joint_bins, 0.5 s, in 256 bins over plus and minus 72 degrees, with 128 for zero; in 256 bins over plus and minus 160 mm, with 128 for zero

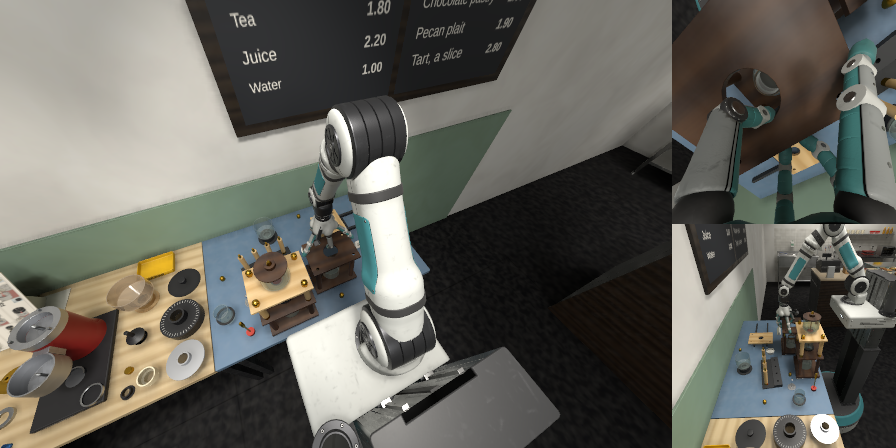R joints 3 29 121 0 32 -2, 493 -22 208, -3 0 -100, 100 -1 -3, 41, tips 0 -30 145, 101 -33 139, 15 23 145, -15 23 145, -104 -34 137. Torso joints 852. Base. Head -25 52. Camera 11 155 972, 56 -26 -79, -42 -91 0

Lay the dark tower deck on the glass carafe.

130 129 126 133 128 121 41 128 128 128 128 128 128 129 128 128 126 127 128 128 128 128 128 128 128 128 128 128
